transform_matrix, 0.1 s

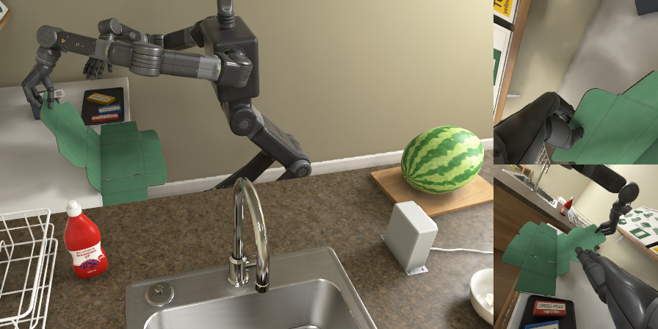R 497 -103 1017, 9 24 -97, 33 91 26, 30, tips 56 104 74, 27 144 97, 4 154 102, -18 145 97, -40 123 85. L 669 229 1084, -17 39 -90, -96 15 24, 0, tips 16 -36 124, 21 -51 126, 4 -50 126, -13 -49 122, -27 -48 109. Base. Camera 339 1565 1740, -21 -78 -59, -97 24 2
right matrix: -0.940 0.327 0.092 0.497 0.340 0.908 0.244 -0.103 -0.004 0.261 -0.965 1.017; gripper: 0.030; thumb: 0.056 0.104 0.074; index: 0.027 0.144 0.097; middle: 0.004 0.154 0.102; ring: -0.018 0.145 0.097; little: -0.040 0.123 0.085
left matrix: -0.228 -0.959 -0.170 0.669 -0.908 0.146 0.394 0.229 -0.353 0.244 -0.903 1.084; gripper: 0.000; thumb: 0.016 -0.036 0.124; index: 0.021 -0.051 0.126; middle: 0.004 -0.050 0.126; ring: -0.013 -0.049 0.122; little: -0.027 -0.048 0.109
base: 0.000 0.000 0.000

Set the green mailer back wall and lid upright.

right matrix: -0.940 0.327 0.092 0.497 0.340 0.908 0.244 -0.103 -0.004 0.260 -0.966 1.017; thumb: 0.056 0.103 0.074; ring: -0.017 0.145 0.097; little: -0.040 0.123 0.086
left matrix: -0.227 -0.959 -0.169 0.669 -0.907 0.145 0.395 0.229 -0.354 0.243 -0.903 1.083; gripper: 0.002; thumb: 0.015 -0.035 0.124; index: 0.021 -0.053 0.125; middle: 0.004 -0.052 0.125; ring: -0.013 -0.052 0.122; little: -0.027 -0.051 0.109
